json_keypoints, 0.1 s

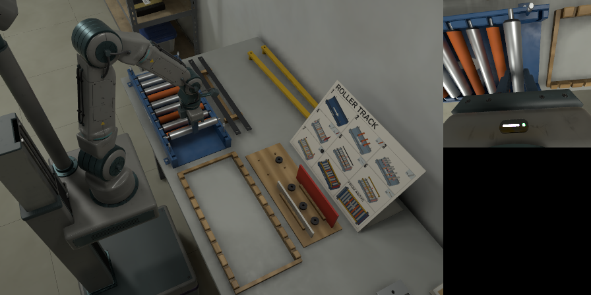R 392 94 902, 0 0 -100, 1 -100 0, 27. Base. Camera 110 -785 1967, 25 56 -79, 91 -41 0
{"arm": {"points": [391.3, 94.5, 1022.3, 391.3, 117.9, 902.2, 392.0, 70.6, 902.3]}, "base": [0.0, 0.0, 0.000]}

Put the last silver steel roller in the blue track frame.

{"arm": {"points": [391.8, 96.1, 990.8, 391.9, 113.2, 870.8, 392.4, 78.9, 870.8]}, "base": [0.0, 0.1, -0.001]}
